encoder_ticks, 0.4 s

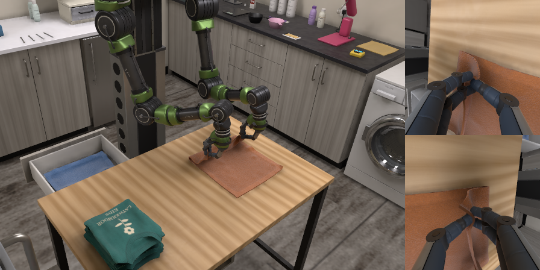R joints -23 16 97 -4 -103 -159, 461 -36 894, -50 0 -87, -87 -2 50, 0, tips 0 -5 145, 12 5 147, -12 5 147. L joints -7 11 104 -7 -105 -169, 461 182 895, -51 0 -86, 85 14 -50, 0, tips 0 5 145, 12 -8 147, -12 2 146. Torso joints 637. Base. Camera 1386 -947 1851, -61 57 -56, 66 75 5
1784,2224,3152,2008,876,242,0,0,-5,145,12,5,147,-12,5,147,1974,2170,3227,1974,848,123,0,0,5,145,12,-8,147,-12,2,146,637,0,0,2048

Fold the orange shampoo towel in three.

1812,2301,2959,2047,906,226,0,0,26,124,12,-21,131,-12,-22,131,1982,2246,3039,1985,869,120,0,0,-15,133,12,10,138,-12,16,137,637,0,0,2048
